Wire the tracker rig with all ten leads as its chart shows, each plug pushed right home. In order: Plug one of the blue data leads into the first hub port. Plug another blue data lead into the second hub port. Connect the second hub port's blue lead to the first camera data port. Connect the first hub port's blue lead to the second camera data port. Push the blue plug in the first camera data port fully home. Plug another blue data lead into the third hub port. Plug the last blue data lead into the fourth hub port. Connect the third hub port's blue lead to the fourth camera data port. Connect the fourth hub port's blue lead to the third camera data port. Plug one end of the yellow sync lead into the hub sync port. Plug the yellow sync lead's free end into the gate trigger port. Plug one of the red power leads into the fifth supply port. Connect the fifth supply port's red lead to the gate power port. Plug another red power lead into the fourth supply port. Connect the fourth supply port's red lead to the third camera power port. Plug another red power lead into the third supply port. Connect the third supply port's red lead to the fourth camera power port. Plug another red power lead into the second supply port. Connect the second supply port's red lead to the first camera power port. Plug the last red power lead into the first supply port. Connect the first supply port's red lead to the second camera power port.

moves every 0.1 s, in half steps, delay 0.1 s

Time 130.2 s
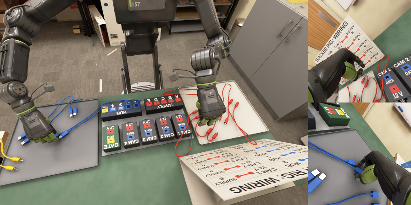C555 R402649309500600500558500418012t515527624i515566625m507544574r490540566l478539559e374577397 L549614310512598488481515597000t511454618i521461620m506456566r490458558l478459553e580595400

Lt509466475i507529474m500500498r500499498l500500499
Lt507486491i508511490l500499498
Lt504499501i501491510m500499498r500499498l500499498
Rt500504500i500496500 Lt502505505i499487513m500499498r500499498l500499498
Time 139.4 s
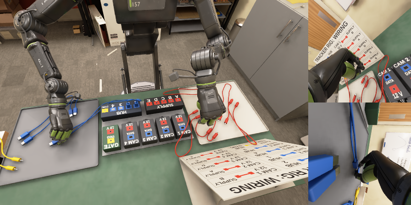C555 R406649303454564439580500440007t515531624i515562625m506543574r490540566l478539559e374583406 L549614310512598488481515597000t510455617i522457622m507452562r490456554l477457549e580595400

Lt501508503m500503503r500501504l501502504
R501498502t500503500i500497500 Lt503480492i503521489m500503505r500502505l501502505
Rt500505500i500495500 Lt507460478i507540471m500501503l501501503
Rt500505500 Lt509455469i512542461m500500501r499500500l501500500
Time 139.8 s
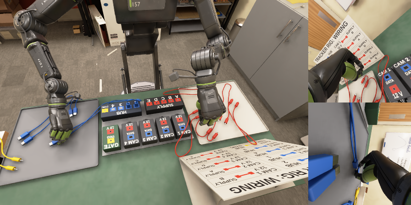C555 R406649303454564439580500440006t515531625i515562626m506543574r490540566l478539559e373583406 L549614310512598488481515597000t510461620i518455623m507456565r490458558l478459553e580595400

Rt501508497i501492497r500500499 Lt510466477i512531472m500500497r500499497l500499498
Rt502519493i503481492m500500497r500500497l501501498 Lt505493496i503497503m500499498
Rt504529487i506472486 Lt502503503i500487513m500499498l500499498
Rt504530486i506472486m500500497r500500497l501500497 Lt502508506i498484514m500499498r500499498l500499498
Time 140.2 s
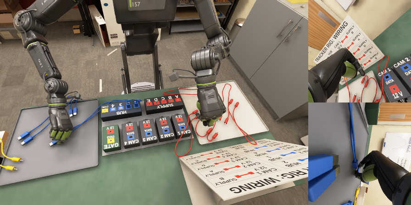C555 R406649303454564439580500440003t515533624i516559625m506544573r490540564l479540558e373583406 L549614310512598488481515597000t512439609i524481605m506453564r490457556l478458552e580595400

R501496502t504530487m500500497r500500497l500500498 Lt500513507i500481514r499499498
R501492502m500500497l500500498 Lt500519509i500478514m500500498r499499498l500499498
R501486502m500500497r500500497l500500498 Lt500523509i501475513m500500498r500499498l500499498
R502480503m500500497r500500497l501501498 Lt501518506i502483508m500503500r500500501l500501501
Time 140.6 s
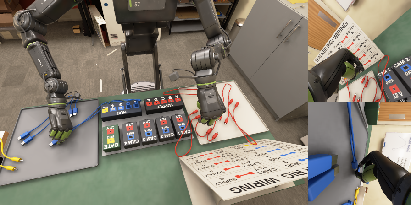C555 R406648303454564439580500440003t514534624i516558625m506544569r490540561l479540555e373583406 L549614310512598488481515597000t510453617i521460621m506452562r490456554l478457549e580595400

R502472503 Li500491504m500503503r500501503l501502503
R501464502m500500497r500501497l500501498 Lt502490497i501512495m500503505r500502505l501502505
R501466502 Lt505467484i505535477
R501474502t506530487m500500497l500500498 Lt509454469i505543460m500500501r500500501l501500501
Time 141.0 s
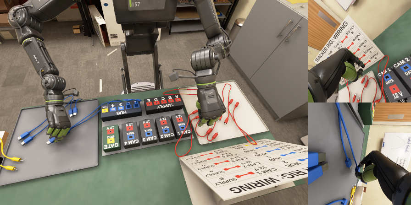C555 R406642304454564439580500440003t514534624i516558625m506544566r490541558l479541553e371579405 L549614310512598488481515597000t512460619i524457623m506456565r490458558l478459553e580595400

R501486502 Lt509465475i508529472m500499498r500499498l500500499
R501492502m500501498r499501499l500501499 Lt507486491i508510490m500500497l500499498
R501496502 Lt503499502i500490511m500499498r500499498l500499498
Lt502505505i499486514m500499498r500499498l500499498
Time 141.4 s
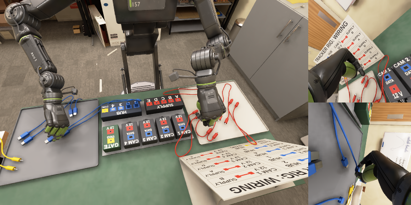C555 R406640303454564439580500440003t514534624i516558625m506545563r490541557l478541551e370577405 L549614310512598488481515597000t512439608i524482604m506453564r490457557l478458552e580595400

Ri505473487r500502499 Lt501510506i499482514r500499498l500499498
R501480502 Lt501516507i501481512m500499498r500499498
R501440502 Lt500522509i501478513m500500498r500499498l500499498
R501404502 Lt500522508i503481509m500502499l500500499
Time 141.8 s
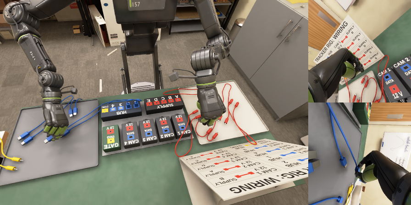C555 R406637303454564439580500440003t514534624i517558625m506545563r490543556l478542551e370576405 L549614310512598488481515597000t511449615i520463619m506452562r490456555l478457550e580595400

R502392503 Lm500504501r500501502l501501502
R502410503 Lt502502501i499501499m500504504r500502504l501502504
R501452502 Lt505475490i504523486m500502505r500502505l501502504
R501486502 Lt508457476i508538468m500500503r500501502
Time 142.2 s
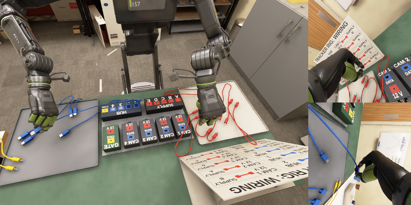C555 R406617304454564439580500440003t514534624i517558625m506545563r490543556l478542551e365562405 L549614310512598488481515597000t512464621i521455624m506456564r490458557l478459552e580595400

Rt507530487 Lt509458471i511537463m500499499r499499499l500500499
Lt508476484i507517483m500500497r499499497l500499498
Lt504497500i501492508m500499498
Lt502506506i498485515m500499498r500499498l500499498 B500506500
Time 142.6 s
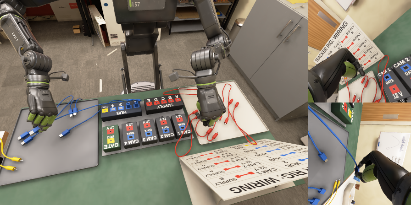C555 R406617303454564439580500440003t515534624i517559625m506545563r490543556l478542551e365561405 L549614310512598488481515597000t512439608i524482602m506453564r490457557l478459551e580595400

Lt501510507i499481516r500499498l500499498 B500517500
Lt501516507i500480513r500499498 B500529500
Lt500522508i501478512m500499498r500499498l500499498 B500539501
Lt501521507i503482508m500502499r500499499l501500500 B500548501
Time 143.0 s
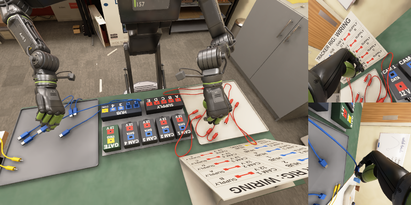C555 R414618305454564439580500440003t515534624i517559625m506545563r490543556l478542551e372561406 L557614311513598488481515597000t511450616i520462619m506452562r490456554l477457549e586595401

Lm500503501r500501502l501501502 B500556501
Lt501507502i499495502m500503503r500502504l501502504 B500561500
Lt503481493i502519490m500502505r500502505l501502505 B499564500
Lt506461479i506538472m500501503l501501503 B499565501
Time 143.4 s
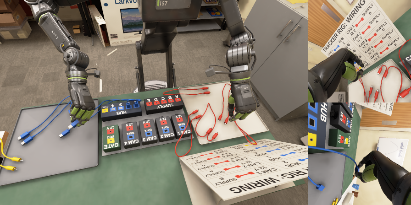C555 R440617310454564439580500440003t515534624i517559625m506545563r490543556l478542551e395561411 L582614317512598488481515597000t511466621i521449625m506455564r490458557l478459552e610595406

Lt509455470i513542461m500500501r500499500l501500500 B500564501
Lt509465477i511533472m500500497r500499497l500499498 B500560501
Rt507530486 Lt505493496i503499502m500500497 B500554501
Lt503503503i500486514m500499498l500499498 B500546501
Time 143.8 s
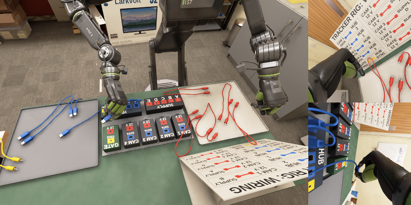C555 R467617316454564439580501440003t515534624i517559625m506545563r490543556l478542551e422561416 L610614323512598488481515597000t511438608i524483602m506453564r490457557l478459552e637595412

Lt502509506i499480516r500499498l500499498 B500537500
L494496501500500500500t500515508i500480514m500499497r500499498 B500527500
Lt499521509i501478513r500499498l500499498 B500516500
Lt500523509i503481510m500501498r499499498l500499499
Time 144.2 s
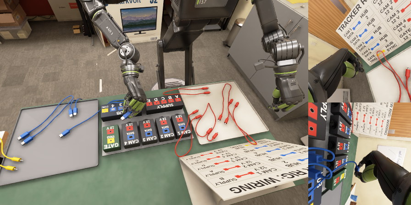C555 R483617319454564439580501440003t517534624i517559625m506545563r490543556l478542551e440561420 L625614326512599488481514597000t511451616i522460621m506452562r490456555l478458550e655595416

L496498500m500503501r500500501l500501501
Lt501504502i500499500m500503503r500502504l501502504
Lt504477490i504526485m500503505r500502505l501502504
Lt508458475i508541466m500501503r500501503
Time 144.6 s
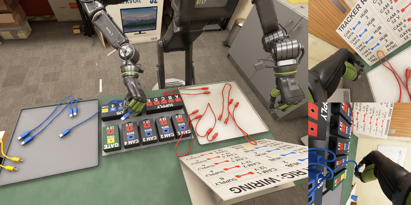C555 R481618319454564439580500440003t517534624i517559625m506545563r490543556l478542551e440561420 L624614326512598488481514597000t511464621i521452625m506455564r490458557l478459552e655595416

Lt509459471i511538462m500500499r500499499l500499499
Lt507478485i507515485l500499498
Lt504498500i501490510m500499498r500499498
Lt501506506i498484515m500499498r500499498l500499498
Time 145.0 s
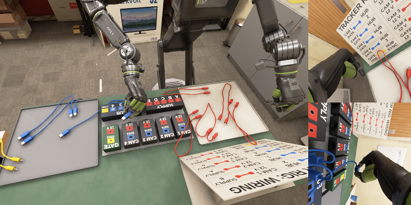C555 R482617319454564439580500440003t517534624i517559625m506545563r490543556l478542551e440561420 L625614326512599488481514597000t512438608i524482602m506454564r490457557l478458551e655595416

Lt501512508i500481515r500499498
Lt500517509i500479514r499499498l500499498
Lt500522509i501477513m500499498r499499498l500499498
Lt500520507i502482509m501501499l501500500
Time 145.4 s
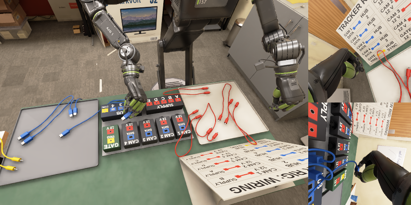C555 R482617319454564439580500440003t517534624i517559625m506545563r490543556l478542551e440561420 L624614326512598488481514597000t511453618i522459621m506452562r490456554l477457549e655595416

Lm501503502r500501502l501501502
Lt502501501i500501500m500503504r500502504l501502504
Lt505475490i504527485m500502505r500502505l501502504
Lt508457475i507542466m500501502r500501502
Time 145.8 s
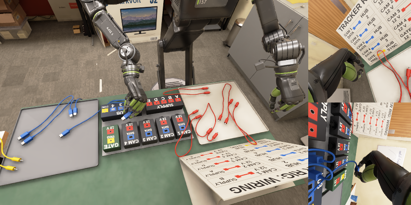C555 R482617319454564439580500440003t517534624i517559625m506545563r490543556l478542551e440561420 L624614326512598488481514597000t511464621i521451625m506455564r490458557l478459552e655595416

Lt509458470i511540462m500500499r500500499l501500500
R508498502500502500500 L499498503498500501500t510469476i510526472m500500499r500500499l500500499
R524502501503504498500 L496498505492500503500t505496497i502494504m500501503r500500502l501500502
R547506499504508495500 L489500509485502507500t500523511i496463522m500502505r501503504l501501504
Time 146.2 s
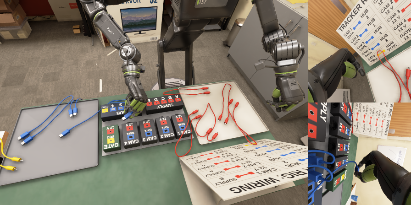C555 R483618319454565440580500439003t517534624i517559625m506545563r490543556l478542551e441562420 L624614326512598487481516597000t511438608i525483601m506453564r490458558l478459552e655595417

R575510496507516493500 L481502512476502510500t500537514i495451525m500503509r500501506l500501503
R596514495511520491500 L477502512471502513500t499536512m500502506r500500504l501502503
R605516494511522491500 L473502514469500514500t501524506i500470509m500501505r500499503l500501503
R605516494510522489500 L472502515467500516500t501509502i499489502r500500502
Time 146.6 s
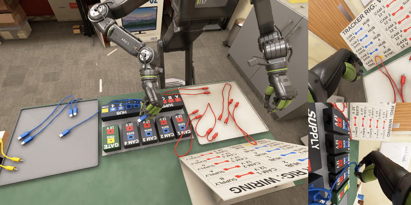C555 R500621318451571450572500430003t517534624i517559625m506545563r490543556l478542551e449576412 L619614327504595469480531593010t511472622i519437625m506456573r490459564l479461557e656601423

R606518496509522488500 L469502514466500514500t501502501
R598516496509522488500 L466502517467500516500t502499501i498500500r500501501l500500501
R580512495509524488500 L455504518469502514500t502499501l500500501
R559506496509526485500 L444506520470506516500t502498500i498501499
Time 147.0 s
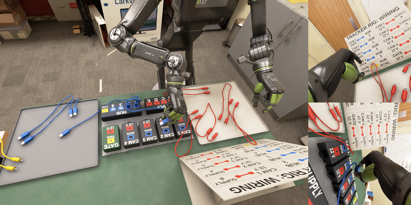C555 R521625317451579464559500419003t517534624i517559625m506545563r490543556l478542551e468592401 L611614330494584446475551583017t512476623i518431627m506456574r490460566l479461559e653609434

R534502498508526483500 L434506522472512515500t502499500i499501499e470530540
R515498498507528481500 L435506521475512513500t501499500i499501499e472524534
R509498499506530480500 L450504514481510512500i499501500e472520527
R506498499506530480500t504530487 L469504510489506509500e480512517
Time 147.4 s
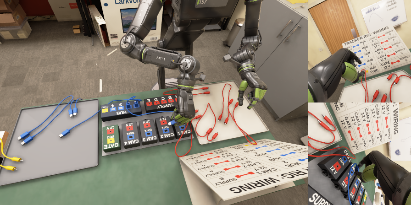C555 R528627317456587480540499408003t517534624i517559625m506545563r490543556l478542551e480597396 L597615333481571432475563573015t514475624i516432626m506456574r490460566l478461559e647616442

R506498499506528480500 L487502506t501499501e490506506
R506498499505528481500 Le498502501
R506498499502530480500 Li499500500
R506496499502530480500
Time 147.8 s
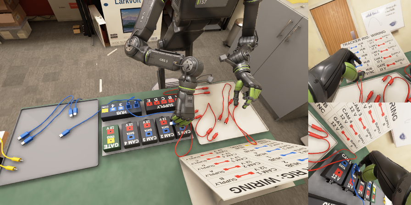C555 R530627317467594492519498402003t517534624i517559625m506545563r490543556l478542551e485600395 L594616333478568430474565572014t515474624i516432626m506456574r490460566l478461559e644618445

R506498501502530480500e515506498
R504498502499530479500
R506498501496530479500
R507498503497530480500
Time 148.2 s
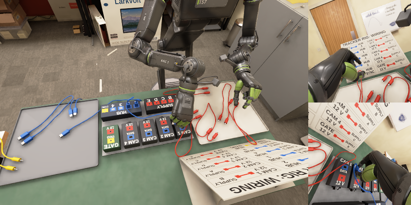C555 R531627317484599498493497400003t517534624i517559625m506545563r490543556l478542551e489602396 L594616333478568430474565572014t515473625i515432626m506456574r490460566l478461559e644618445

R504498502496530482500t502531487i505471486
R506498501495530480500
R506500501493530481500
R507500503491530482500
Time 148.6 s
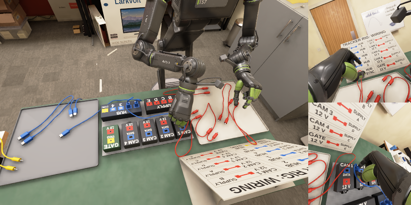C555 R533628317499600497470497405003t514534624i516559625m506545563r490543556l478542551e493606398 L594616333478568430474565572014t515473625i515432626m506456574r490460566l478461559e644618445

R505498504491530482500
R505498504491530482500
R507500503489530483500
R508500505487530482500
